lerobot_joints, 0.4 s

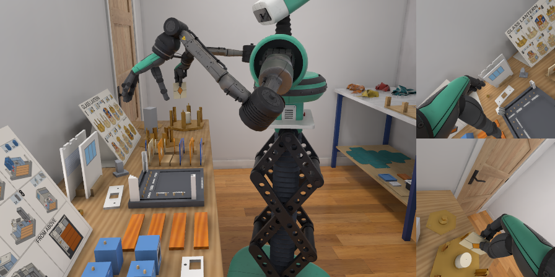R joints 88 61 -82 88 50 -83 75, 579 -419 252, 5 -4 -100, 67 -74 6, 0, tips 15 39 124, 24 52 126, 6 53 125, -10 38 59, -22 41 52. L joints 5 67 32 117 67 -97 19, 398 447 336, -1 0 -100, -99 -14 1, 96, tips 15 12 123, 21 -106 124, 4 -106 125, -13 -107 122, -28 -104 102. Torso joints 372. Base. Camera -20 1393 513, 23 -93 -30, -97 -23 -2
{"right_j1.pos": 88.4, "right_j2.pos": 61.3, "right_j3.pos": -82.3, "right_j4.pos": 87.8, "right_j5.pos": 49.7, "right_j6.pos": -83.0, "right_j7.pos": 74.7, "right_grip.pos": 0, "right_thumb_x.pos": 14.9, "right_thumb_y.pos": 39.2, "right_thumb_z.pos": 124.3, "right_index_x.pos": 24.3, "right_index_y.pos": 52.3, "right_index_z.pos": 125.9, "right_middle_x.pos": 5.9, "right_middle_y.pos": 53.4, "right_middle_z.pos": 125.0, "right_ring_x.pos": -10.0, "right_ring_y.pos": 38.1, "right_ring_z.pos": 58.7, "right_little_x.pos": -21.6, "right_little_y.pos": 40.9, "right_little_z.pos": 51.5, "left_j1.pos": 5.0, "left_j2.pos": 67.3, "left_j3.pos": 31.8, "left_j4.pos": 116.9, "left_j5.pos": 66.9, "left_j6.pos": -97.3, "left_j7.pos": 19.3, "left_grip.pos": 100, "left_thumb_x.pos": 15.1, "left_thumb_y.pos": 12.0, "left_thumb_z.pos": 123.1, "left_index_x.pos": 21.1, "left_index_y.pos": -105.7, "left_index_z.pos": 124.2, "left_middle_x.pos": 4.0, "left_middle_y.pos": -106.2, "left_middle_z.pos": 125.3, "left_ring_x.pos": -12.5, "left_ring_y.pos": -106.9, "left_ring_z.pos": 121.5, "left_little_x.pos": -28.1, "left_little_y.pos": -104.4, "left_little_z.pos": 102.2, "t1.pos": 372.3, "forward.pos": 0.0, "left.pos": 0.0, "turn_left.pos": 0.0}

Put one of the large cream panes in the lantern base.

{"right_j1.pos": 85.0, "right_j2.pos": 59.1, "right_j3.pos": -81.7, "right_j4.pos": 73.4, "right_j5.pos": 47.0, "right_j6.pos": -77.3, "right_j7.pos": 73.1, "right_grip.pos": 0, "right_thumb_x.pos": 17.2, "right_thumb_y.pos": 59.5, "right_thumb_z.pos": 115.9, "right_index_x.pos": 21.3, "right_index_y.pos": 41.9, "right_index_z.pos": 121.9, "right_middle_x.pos": 5.3, "right_middle_y.pos": 44.7, "right_middle_z.pos": 120.3, "right_ring_x.pos": -10.3, "right_ring_y.pos": 38.3, "right_ring_z.pos": 58.6, "right_little_x.pos": -21.2, "right_little_y.pos": 41.0, "right_little_z.pos": 51.3, "left_j1.pos": 5.0, "left_j2.pos": 67.2, "left_j3.pos": 31.9, "left_j4.pos": 116.9, "left_j5.pos": 66.9, "left_j6.pos": -97.4, "left_j7.pos": 19.3, "left_grip.pos": 100, "left_thumb_x.pos": 15.1, "left_thumb_y.pos": 12.0, "left_thumb_z.pos": 123.1, "left_index_x.pos": 21.1, "left_index_y.pos": -105.7, "left_index_z.pos": 124.2, "left_middle_x.pos": 4.0, "left_middle_y.pos": -106.2, "left_middle_z.pos": 125.3, "left_ring_x.pos": -12.5, "left_ring_y.pos": -106.9, "left_ring_z.pos": 121.5, "left_little_x.pos": -28.1, "left_little_y.pos": -104.4, "left_little_z.pos": 102.2, "t1.pos": 372.5, "forward.pos": 0.0, "left.pos": 0.2, "turn_left.pos": 0.0}
